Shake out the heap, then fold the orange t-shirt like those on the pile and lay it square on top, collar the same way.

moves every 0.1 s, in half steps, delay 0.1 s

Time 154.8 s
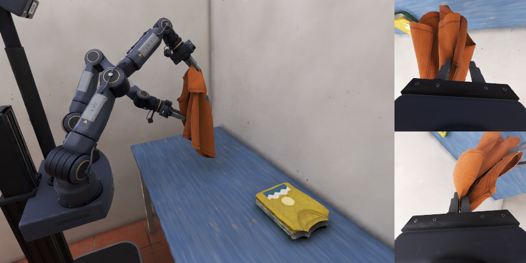C525 R499550520561579509425553539004e419548469 L479609530588547508491500600044e370538553

hold
hold
hold
hold
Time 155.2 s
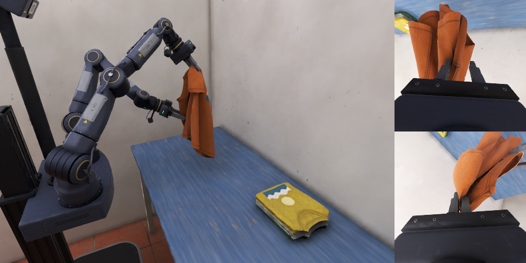C525 R499550520561579509425553539004e419548469 L480609530588547508491500600044e370538554

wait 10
L497498496500500500460
L497498496500500500460
L499498496500500500460
L500500498500500500461
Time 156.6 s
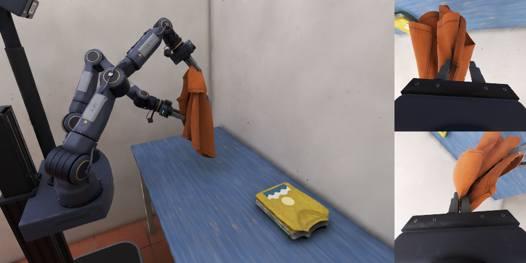C525 R499550520561579509425553539004e419548469 L479609530588547508491500600032e370538553

hold
L498498498
hold
hold
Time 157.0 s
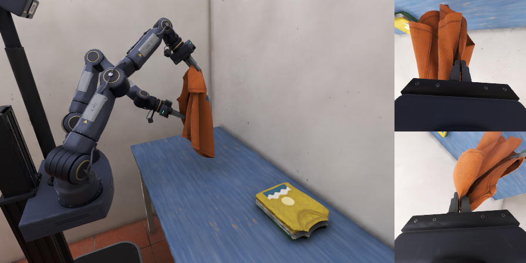C525 R499550520561579509425553539004e419548469 L480609530588547508491500600003e370538554

hold
hold
hold
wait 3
Le504492487
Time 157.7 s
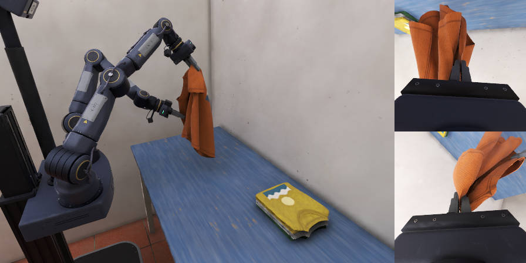C525 R499550520561579509425553539004e419548469 L479609530588547508491500600003e370538554

Le505482471
R497498494 Le506478461
Le504480461
Le506482463
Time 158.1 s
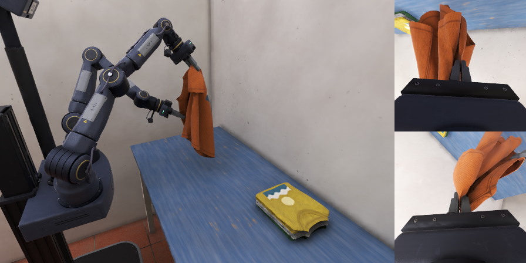C525 R499550520561579509425553539004e418548469 L479609530588547508491500600003e370533546

Le506482463
Le506484465
Le506486465
Le506488465
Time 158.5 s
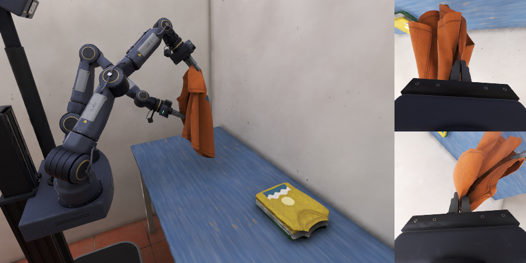C525 R499550520561579509425553539004e418548469 L480609530588547508491500600003e371530539

Le507490467
Le507490467
Le507490467
R497498492500498500500 L494496499504500501500
